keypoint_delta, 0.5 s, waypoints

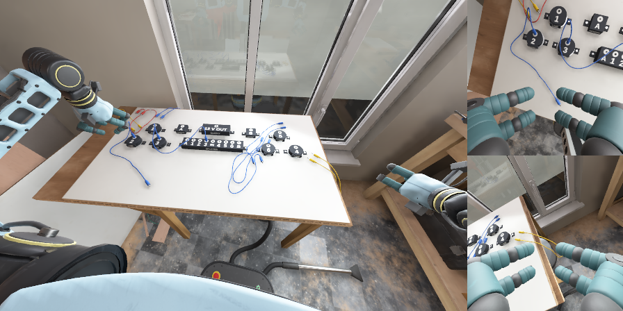R 470 401 241, 16 62 76, 85 30 -43, 25, tips 19 -21 109, 19 21 109, -19 21 109, -19 -21 109. L -407 351 400, -14 96 23, 98 10 19, 26, tips 19 21 109, 19 -21 109, -19 -21 109, -19 21 109. Base. Head 12 50. Camera 589, 0 77 64, 100 0 0

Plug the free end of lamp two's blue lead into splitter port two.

R499499499504502499497499503t500500500i500500499m500500499r500500499 L502486469533500478564516438t500500500i500500500m500500500r500500500 B500500500
